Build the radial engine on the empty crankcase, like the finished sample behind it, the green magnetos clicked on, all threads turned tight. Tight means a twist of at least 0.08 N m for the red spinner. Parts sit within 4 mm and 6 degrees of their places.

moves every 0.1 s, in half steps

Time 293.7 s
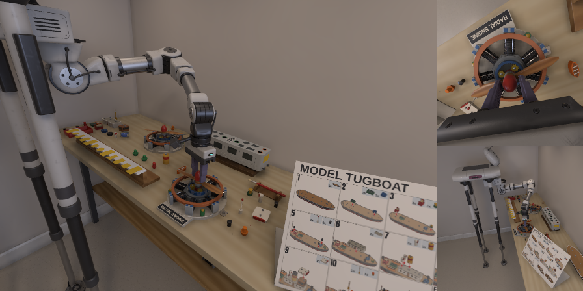C525 R494607404500600500429500570036e454517480

R500500500502380500500
R500500500500380502500
R500500500500388502484
R500500500500428500500
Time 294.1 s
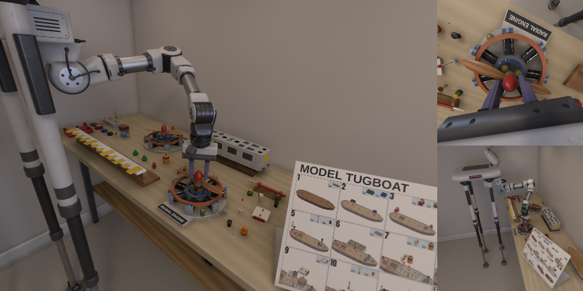C525 R494607404500600500400500495036e454516480

hold
R500500500500496500500
hold
hold
R500500500500550500493
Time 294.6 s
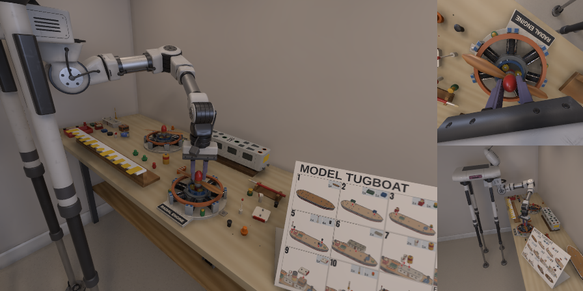C525 R494607404500600500400500490027e454516479

R500500500500598500500
R500500500500618500500
R500500500500620498500
R500500500500620498500
